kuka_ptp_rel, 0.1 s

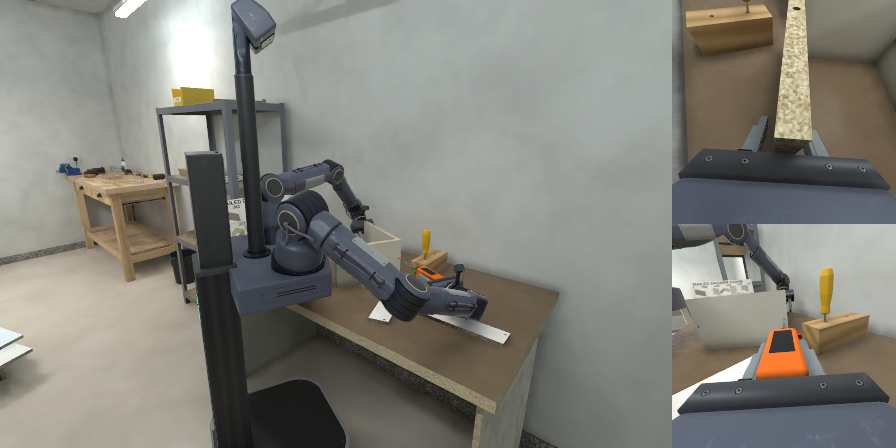R joints 58 104 71 56 -19 78 68, 533 -166 83, 5 100 0, 100 -5 0, 42. L joints 17 77 -36 49 58 88 36, 561 289 65, -4 -77 -64, -100 5 0, 45. Torso joints 582. Base. Camera -227 -1040 597, 40 87 -27, 91 -42 -1

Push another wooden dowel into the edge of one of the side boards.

R: PTP_REL {A1 1.62, A2 -3.94, A3 -0.93, A4 4.19, A5 -0.88, A6 -2.51, A7 2.46}
R: GRIP(31.8)
L: PTP_REL {A1 0.77, A2 -0.85, A3 -0.37, A4 -1.23, A5 -0.71, A6 1.39, A7 0.59}
L: GRIP(21.8)
